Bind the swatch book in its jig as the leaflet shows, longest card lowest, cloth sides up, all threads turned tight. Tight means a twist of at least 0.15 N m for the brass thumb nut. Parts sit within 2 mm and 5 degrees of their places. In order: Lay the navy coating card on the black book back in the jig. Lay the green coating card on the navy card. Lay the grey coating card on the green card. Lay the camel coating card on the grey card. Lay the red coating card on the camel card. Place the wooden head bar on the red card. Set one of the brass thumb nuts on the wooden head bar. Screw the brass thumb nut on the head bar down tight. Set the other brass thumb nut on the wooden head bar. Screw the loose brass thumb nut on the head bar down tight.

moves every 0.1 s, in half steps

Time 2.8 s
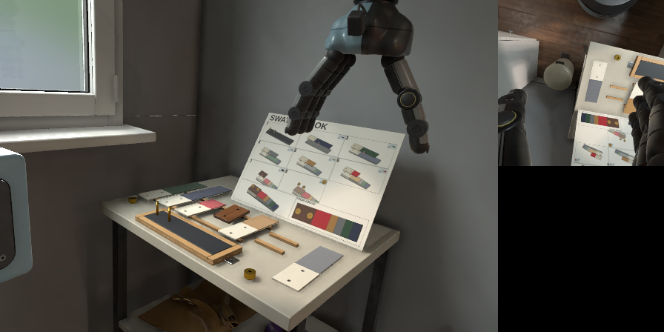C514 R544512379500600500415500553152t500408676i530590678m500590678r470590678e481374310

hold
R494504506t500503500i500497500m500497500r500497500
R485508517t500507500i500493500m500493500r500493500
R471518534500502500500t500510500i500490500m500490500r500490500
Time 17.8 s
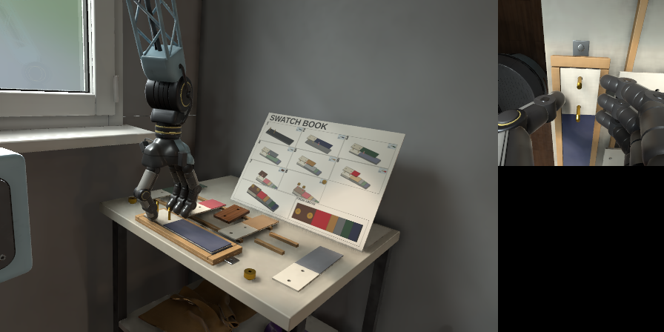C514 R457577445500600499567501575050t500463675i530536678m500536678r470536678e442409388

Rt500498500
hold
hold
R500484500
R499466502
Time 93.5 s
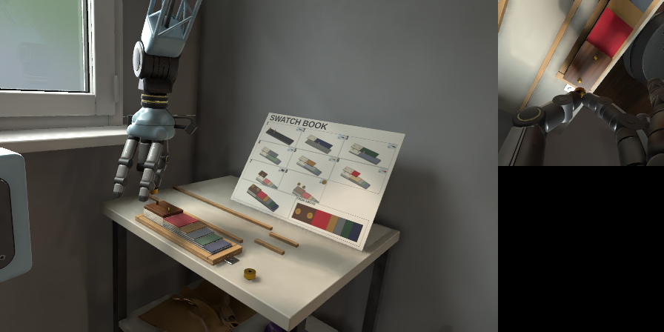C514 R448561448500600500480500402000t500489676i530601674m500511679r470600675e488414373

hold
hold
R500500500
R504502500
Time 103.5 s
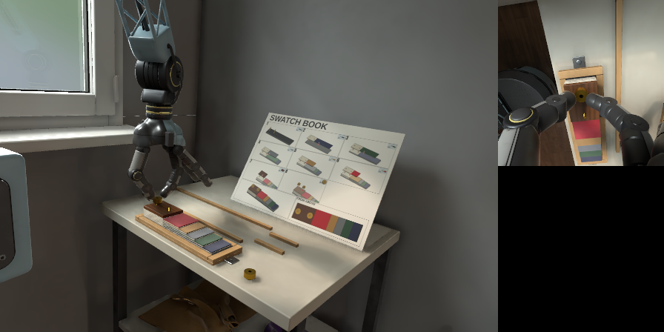C514 R451567448500600500571500570013t500481676i530624657m500517678r470625657e433404384

R500500500500382500500
R499500502500382500500
R500500500499380502500
R501500498499380502500
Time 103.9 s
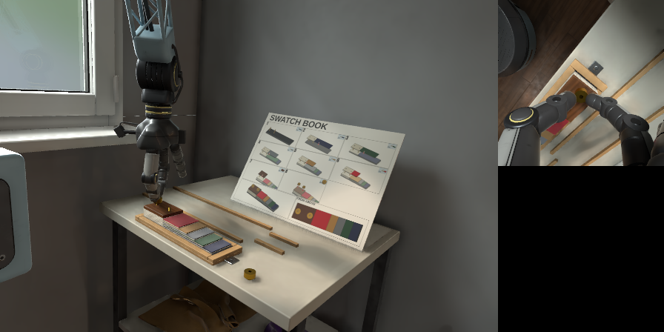C514 R451567449501600500495500600013t500481676i530624657m500517678r470625657e445404383

R501500498499382502500
R498500499501382503500
R498500499501384503500
R501500498500384500500
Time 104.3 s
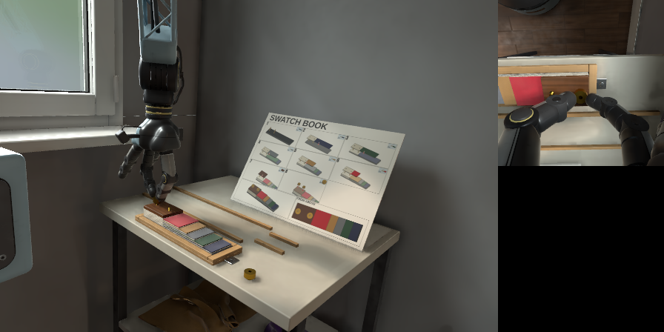C514 R451567448500600500430500572013t500481676i530624657m500517678r470625657e458405381

R501498498500386500500
R500500500500386500500
R503500499499388502500
R501500498499390502500
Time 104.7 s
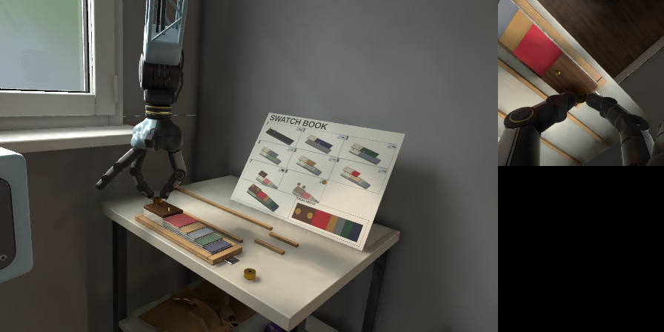C514 R451567448501600500400501500013t500481676i530624657m500517678r470625657e470408379

R500500500500392500500
R498502499502394501500
R500500500501394503500
R501500498499396502500
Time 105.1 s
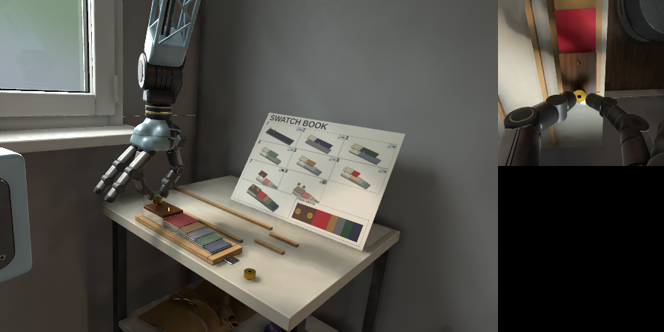C514 R451567448500600500434500425013t500481676i530624657m500517678r470625657e481413377

R503500499500398500500
R500500500500410500500
R501500498500444500500
hold
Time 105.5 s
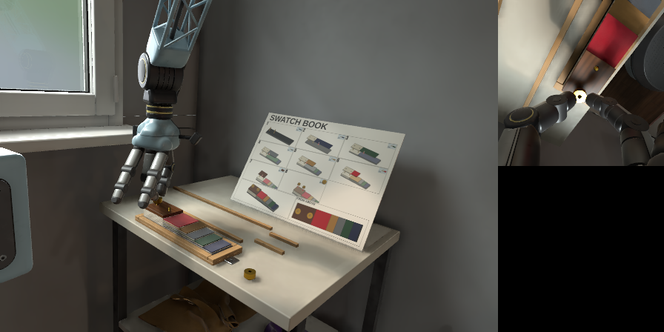C514 R452567448500600500480500402013t500481676i530624657m500517678r470625657e490417375

hold
R500500500500500500500
R500500500
hold
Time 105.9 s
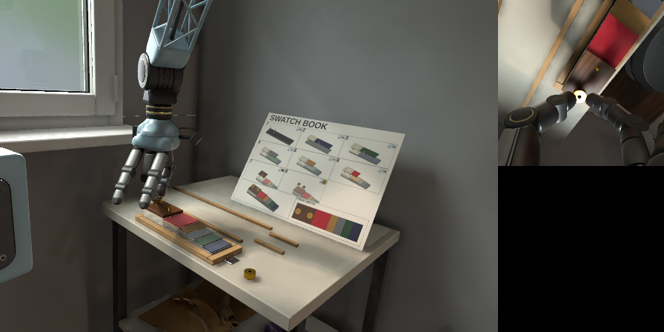C514 R451567448500600500480500402013t500481676i530624657m500517678r470625657e490418375

Rt500503500m500496500
R500500500502502501500t500504500m500495500
R502500501t500504500
Rt500504500m500495500
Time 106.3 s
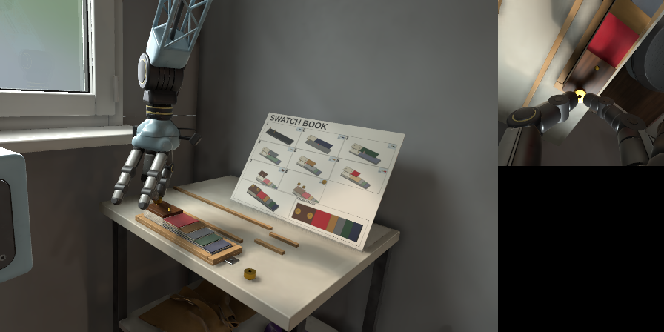C514 R452567448500600500479500402005t500484676i530624657m500513678r470625657e490417375

Rt500504500m500495500
R500500500500502500500t500504500m500495500
R499502502500526500500t500504500m500500499
R499502502500564500500t500502500m500498499
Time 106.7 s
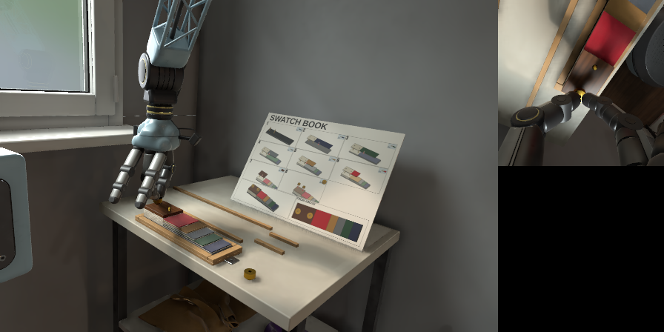C514 R452567448500600500469500405000t500488676i530624657m500512678r470625657e489417375

R497502501500592500500t500508496i500497503m500485493r500496503
R498502499500604500500t500515492i500493506m500472486r500493506
R500502500500606500500t500522488m500463479r500493506
R500502500498606499500t500522488i500492506m500464479r500492506
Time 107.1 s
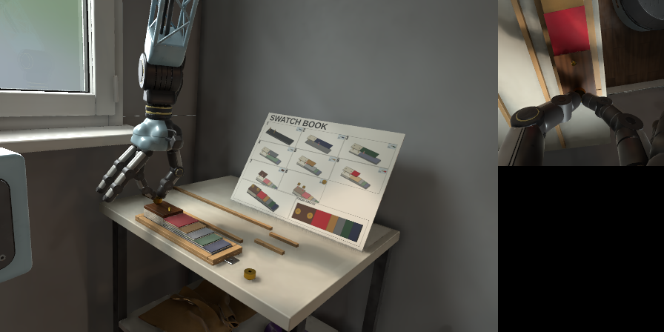C514 R451567448500600501414500449000t500488676i530619662m500511678r470619662e479412377

R502502501498608499500i500492506r500492506
R502502501500610500500i500492506r500492506
R503502499500612500500i500492505r500492505
R501502498500612500500i500492505r500492505
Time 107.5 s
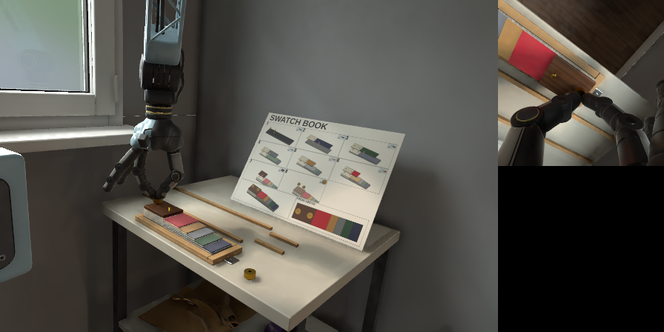C514 R451567449500600501401500514000t500488676i530611668m500511678r470611668e468407379

R501502498498614499500i500492505r500492505
R501502498498614499500i500492505r500492505
R502502497498616499500i500493504r500492505
R502502497498618499500
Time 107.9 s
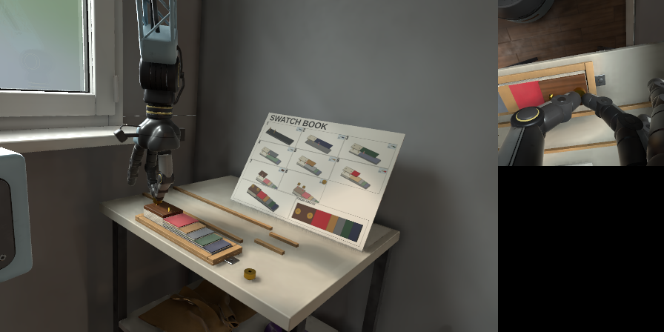C514 R451567449500600500441499581000t500488676i530601674m500511678r470601674e456405381

R502502497498620499500
R500502496498620499500
R500502496498620499500
R500502496498620499500i500498500
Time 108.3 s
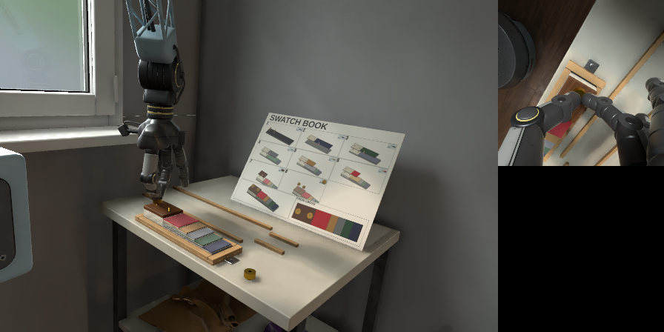C514 R452567449500600501531500595000t500488676i530599675m500511678r470598676e444404383

R499504495498620499500
R499504495498620499500
R496504495498620499500i500497501
R496504495497620501500
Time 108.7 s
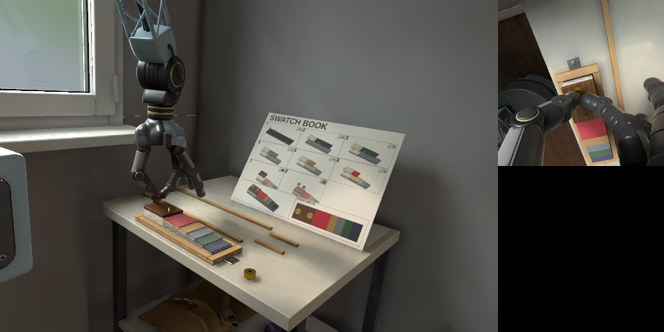C514 R452567449500600501591500541000t500488676i530596675m500511678r470598676e432404384

R496504495497618501500
R495504497497616501500
R495504497498614499500
R495504497500614500500
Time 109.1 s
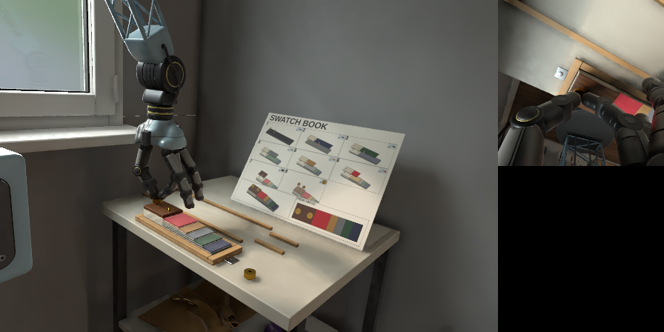C514 R452567448500600500592500462000t500488676i530595676m500511678r470598676e420406386

R495504497500614500500
R497504498499612502500
R496504500499610502500
R496504500500606500500
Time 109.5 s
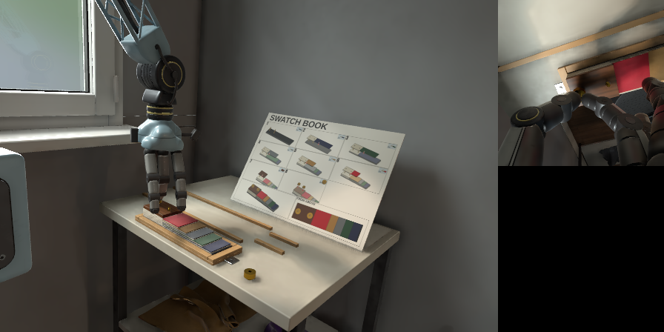C514 R451567448500600501539501408000t500488676i530595676m500511678r470598676e408410387

R497504501498604499500
R497504501498582499500
R500504500500544500500
R500504500
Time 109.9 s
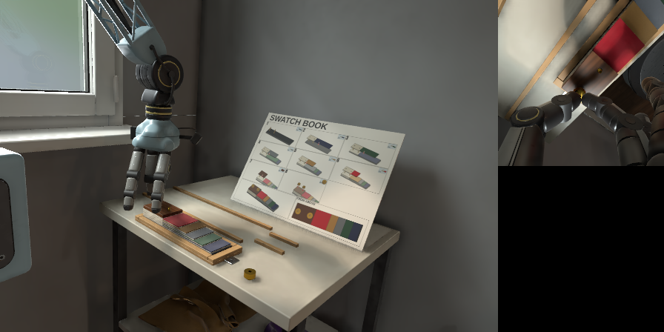C514 R451567448500600500493500400000t500488676i530594676m500511678r470598676e399414388

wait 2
R498502499t500520490i500503499m500468482r500503498
R498500499500492500500t500509495i500513493m500482491r500512492
R498500499500458500500t500498499i500525485m500500498r500520487
R501500498499420502500t500493500i500521487m500506500r500516490
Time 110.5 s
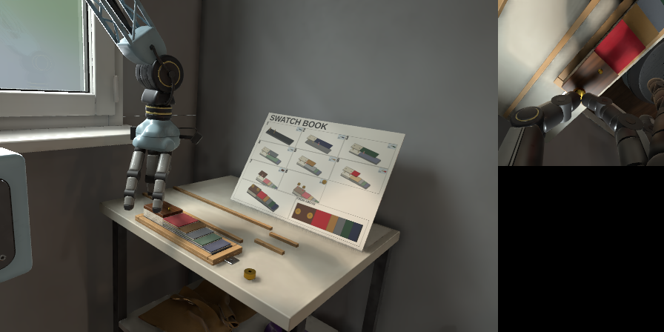C514 R451567448500600500503500400000t500487675i530606670m500510678r470607670e400413388

R500500500499398502500t500493500i500515489m500508500r500515489
R502500501502392501500t500492501i500510492r500510492e552478493
R500500500502390501500t500497501m500503501
R501498498500390500500
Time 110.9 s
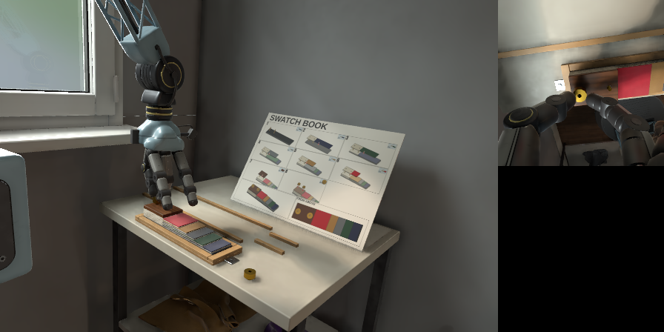C514 R451568448500600500569500428014t500480676i530623658m500518678r470623658e411409387

R503498499500390500500t500501500
R500500500500390500500m500499500r500501499
R502500501499388502500
R500500500499386502500
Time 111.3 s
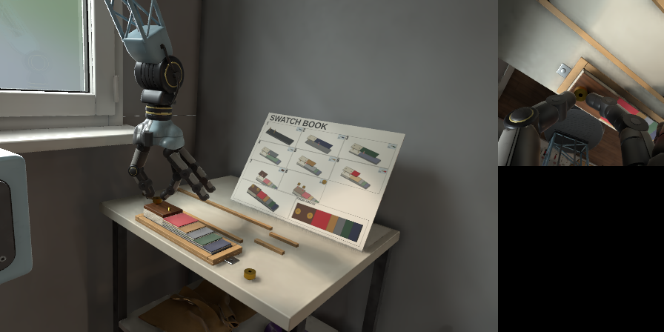C514 R451568448501600500599500487014t500480676i530625657m500517679r470624657e422406386

R502500501501382503500
R500498500502380501500
R500498500502380501500
R498500499500382500500
